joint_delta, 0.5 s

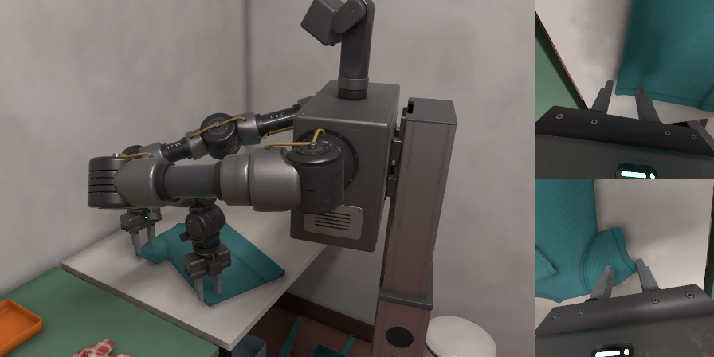R joints 81 -20 -129 20 -67 30 160, 630 -14 40, 0 0 -100, 34 94 0, 40. L joints 85 11 -118 121 -66 -19 -22, 360 111 31, 0 0 -100, -62 -79 0, 40. Torso joints 750. Base. Camera -73 954 764, 28 -87 -40, -95 -31 1

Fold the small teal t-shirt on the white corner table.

R471482362477593598625500 L479498492480509484482500 B500500500
